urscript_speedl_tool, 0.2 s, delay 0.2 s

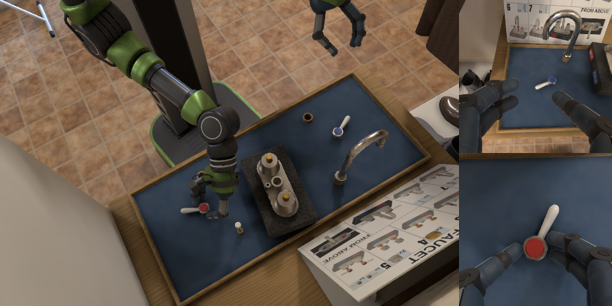R -163 883 273, -45 84 -31, -57 0 82, 29, tips 0 -24 145, 12 22 146, -12 24 146. L 188 703 600, 31 65 -70, -92 0 -40, 39, tips 0 28 145, 12 -27 147, -12 -27 147. Base. Camera 914, -10 90 43, 99 12 0

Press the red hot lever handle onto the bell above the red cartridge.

speedl(in_tool([0.000, 0.000, 0.000, 0.00, 0.00, 0.00]), a=5) # right
rq_move(217) # right
set_thumb([0.000, 0.008, 0.000]) # right
set_index([0.000, 0.000, 0.000]) # right
set_middle([0.000, -0.008, 0.000]) # right
speedl(in_tool([0.000, 0.000, 0.000, 0.00, 0.00, 0.00]), a=5) # left
rq_move(177) # left
set_thumb([0.000, 0.000, 0.000]) # left
set_index([0.000, 0.000, 0.000]) # left
set_middle([0.000, 0.000, 0.000]) # left
set_base([0.000, 0.000, 0.00])
